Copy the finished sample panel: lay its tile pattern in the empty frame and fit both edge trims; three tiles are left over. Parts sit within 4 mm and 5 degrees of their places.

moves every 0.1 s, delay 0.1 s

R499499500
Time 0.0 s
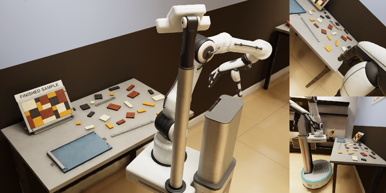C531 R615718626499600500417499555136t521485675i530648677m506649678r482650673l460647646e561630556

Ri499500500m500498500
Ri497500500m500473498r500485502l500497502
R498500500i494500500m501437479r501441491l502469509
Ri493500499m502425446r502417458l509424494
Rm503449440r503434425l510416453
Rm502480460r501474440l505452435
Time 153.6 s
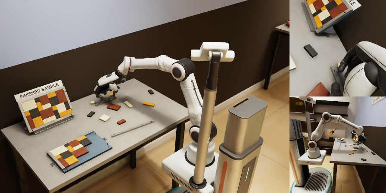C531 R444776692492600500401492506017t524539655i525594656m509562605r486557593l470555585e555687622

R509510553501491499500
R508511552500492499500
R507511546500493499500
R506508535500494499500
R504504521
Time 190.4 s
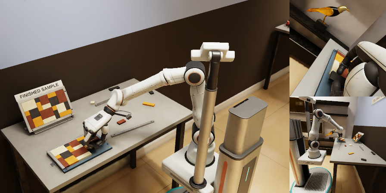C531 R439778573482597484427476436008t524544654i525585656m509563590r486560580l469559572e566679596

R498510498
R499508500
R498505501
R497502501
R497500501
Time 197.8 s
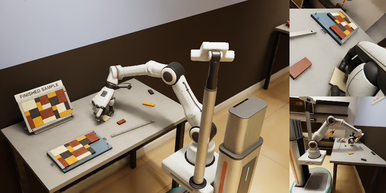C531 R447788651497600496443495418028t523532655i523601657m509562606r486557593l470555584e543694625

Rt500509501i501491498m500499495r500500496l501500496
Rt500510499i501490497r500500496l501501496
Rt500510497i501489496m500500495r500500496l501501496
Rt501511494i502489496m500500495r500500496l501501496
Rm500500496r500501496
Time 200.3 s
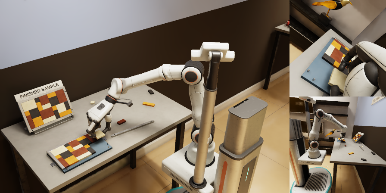C531 R444775592488599489428484433027t523533655i524599656m509564589r486562579l469559572e565679600

R501502486
hold
R501499501499500501500
hold
hold
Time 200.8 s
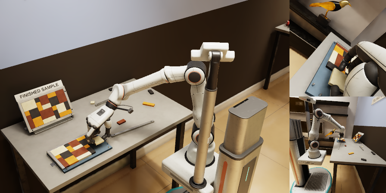C531 R444777585487598488426482435027t523533655i524599656m509564589r486562579l469559572e567679598

hold
hold
R500499501
hold
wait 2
R498504498
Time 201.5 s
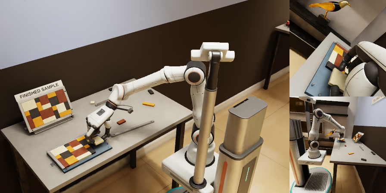C531 R443777585486598488426481435027t523533655i524599656m509564589r486562579l469559572e567679598

R496510495
R498512496
R500509498
R499505500
R498504501500500501500
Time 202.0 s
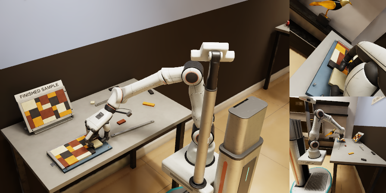C531 R442782583486598488426482435027t523533655i524599656m509564589r486562579l469559572e564679598

R496501501
R496500501t500508498i501492498
R497499501t500503499i500497499
R498499501t500499500i500501500
R499497501t499499500i500502500
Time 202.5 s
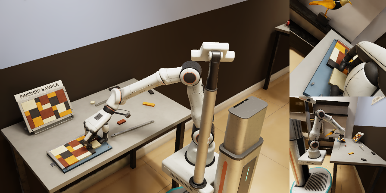C531 R440783583486598488426481435027t524533655i524599657m509564589r486562579l469559572e562680599

R500495500t499498500i500503500
Rt499497502i499503502
R501498500t497497504i498503505m500499505r500499502l500499502
Rm500498510r500496508l501497507
Rm500498511r500498505l501498505
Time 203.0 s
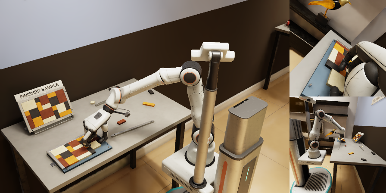C531 R439782584486598488426481435033t522529657i523603659m509563591r486561580l469559573e562680599

R501498500t500500502m500500508r500498509l502497505
R502491501t501500501m500500506l501498504
R504483504t503504496i501497495m500500504r500499507l500499506
R509479515500501500500t503507495i502492495
R514479528500502499500t501505498i500500501
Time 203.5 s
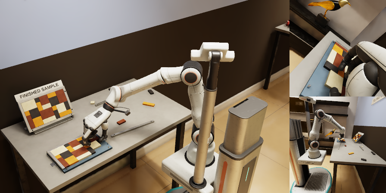C531 R440779584486598488426481435031t522530659i522603660m509562605r486557592l470555582e564679598

R519485539501503499500t499501501i500499501m500500499r500500499l501501500
R522493546501503499500t499497499i500499498m500500501r499500500l501500500
R523497549501503498500t501501498m500500501
R524498550501503497500
R524498549501502497500t501504499i501496500
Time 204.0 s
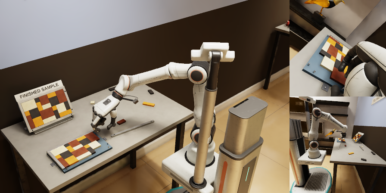C531 R450772605485598489423482439025t523533655i524598657m509561606r486557594l470555584e572678599

R524498549502502498500i500498499m500500499
R523498549502503498500t501506498i501495498m500500496r500501497l500501498
R523499549502503497500t500501500i500499500m500501500r501500500l500501500
R524499550501503497500t500502500i500497500m500500499r500500499l500500499
R524499549501503497500t500499501i500500501m500500502r500500502l501499501
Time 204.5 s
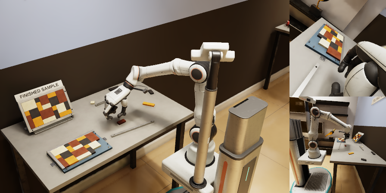C531 R464771632487599491419484443017t524539654i524594655m509562603r486557592l469556583e575678602

R524500549502503497500t500501500i500498500r499500500
R523500549502503498500t500500501i500501500r500500501
R523500549501503498500i500501500
R524501550501503497500
R523502549502503497500
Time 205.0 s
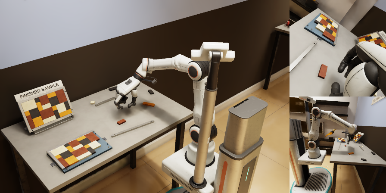C531 R478770659488599493416486448017t524539655i524594656m509562605r486557594l470555584e573679609

R523503549502503498500t500500499
R524505549501503498500
R524506549501503498500
R523507549502503498500
R523508549502503498500
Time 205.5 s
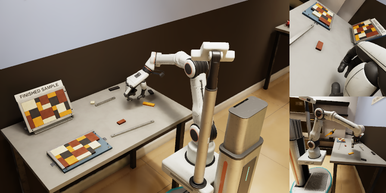C531 R492772685490599494413489453017t524539654i524594656m509562605r486557594l470555584e571682621

R523508548501503498500
R523509548501503498500
R522510547502503498500
R522510548502503498500
R523510547502503498500
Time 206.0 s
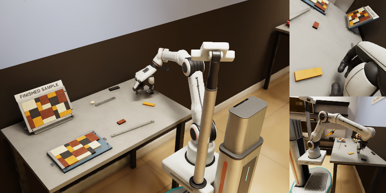C531 R505777711493600496410492458017t524539654i524594656m509562605r486557594l470555584e570690638

R521511544
R517509536501502499500
R512507525501502499500
R506503512
hold
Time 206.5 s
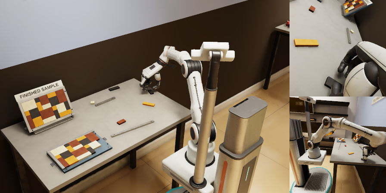C531 R515782731495600496408494461017t524539654i524594656m509562605r486557594l470555584e572701653

hold
hold
hold
hold
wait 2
R502503497
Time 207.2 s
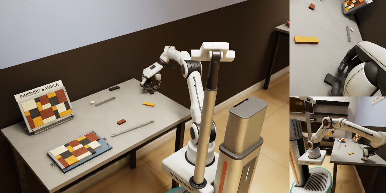C531 R516783733495600498408495462017t524539654i524594656m509562605r486557594l470555584e572701653

R504508496
R503509497
R501508499t500502500i500498500
R501506499t500505500i500496500
R501503499i500496500
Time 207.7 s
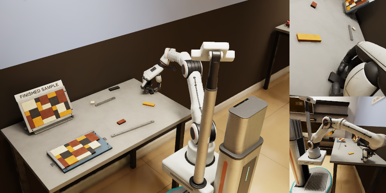C531 R517787733495600498408495462017t524540654i524594656m509562605r486557594l470555584e572701653

Ri500496500
Ri500495500
Rt500502500
Rt500502500i500501500
Rt500500499i500498499
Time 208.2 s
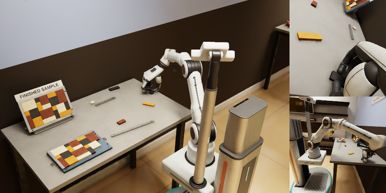C531 R517788733495600498408495462009t524544655i525588657m509562605r486557594l470555584e572701653

Rt501504498i501494497m500500496r500501496l500501497
Rt501508497i502490496r500500496l501500496
Rt501509497m500500495r500500496l501501496
R500499499t501510497i501491497m500500495r500500496l501501496
Rr500500496
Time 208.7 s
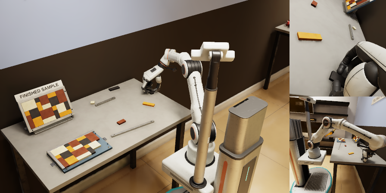C531 R517788733495600498408495462007t524545654i525586656m509562600r486557589l470556580e572701653

Rt501510496i501490496m500500496r500501496l500501497
Ri502490496m500500496r500501496l500501497
R500499499
R500495499m500500496r500501496l500501497
R500488498
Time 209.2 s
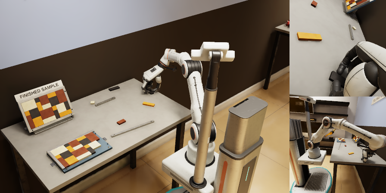C531 R517787733495600498408495462007t524545654i525586657m509562594r486558583l470558575e572701653

R498477492m500501497r499501497l500501498
R493471483500499501500
R487477467500498501500m500502498r499502499l500501499
R482488454499497501500
R479492449499496501500
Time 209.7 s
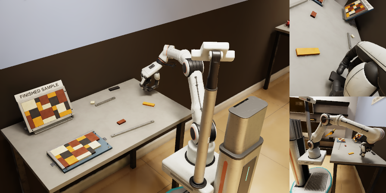C531 R512777722494600498409493460008t524545655i525586657m509564589r486560580l469559572e572695646

R479493450499496502500
R479494449498497502500
R479494449498497502500
R479495449498496502500
R479496449498496502500
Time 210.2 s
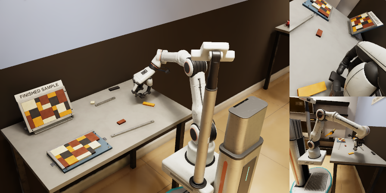C531 R499774695491600496412491454008t524545655i525586657m509564589r485560580l469560572e572684627

R479497450498497502500
R480497450498497503500
R480498450498497503500
R479498450498497502500
R479499450498496502500
